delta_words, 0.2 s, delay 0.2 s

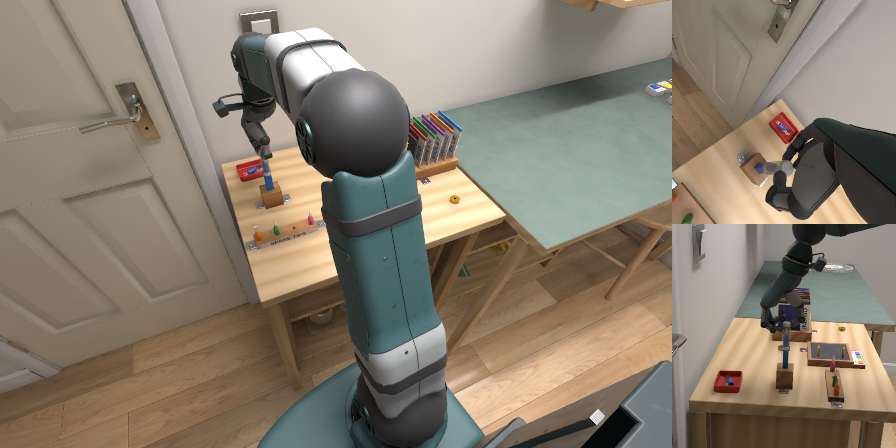R -163 463 605, 19 94 -27, -48 33 82, 8, tips 18 30 106, 18 62 107, 6 43 73. Camera 1424, 0 75 66, 100 0 0

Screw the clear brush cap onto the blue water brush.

R near 1 tipnear 1 cw 5 tipleft 1 close 8t501514494i503486493m500500496
